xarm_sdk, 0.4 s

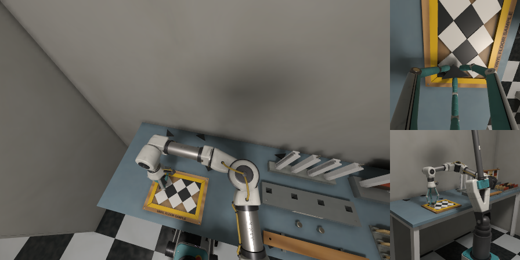R 426 232 48, -8 -4 -100, -90 42 6, 30, tips 0 -22 199, 17 10 199, -20 11 199. Base. Camera 280 15 860, 54 13 -83, 23 -97 0
arm.set_servo_cartesian([426.2, 232.1, 48.0, 176.8, -3.9, -114.9])
arm.set_gripper_position(147)
arm.move_thumb(0.0, -21.7, 198.9)
arm.move_index(17.5, 9.7, 199.4)
arm.move_middle(-19.8, 11.2, 199.2)
base.move(0.0, 0.0, 0.0)

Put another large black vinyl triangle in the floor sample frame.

arm.set_servo_cartesian([391.7, 245.0, 38.9, 176.2, -5.8, -126.7])
arm.set_gripper_position(74)
arm.move_thumb(0.0, -19.2, 199.3)
arm.move_index(14.2, 8.5, 198.4)
arm.move_middle(-16.1, 9.6, 197.8)
base.move(-0.1, -0.1, 0.0)
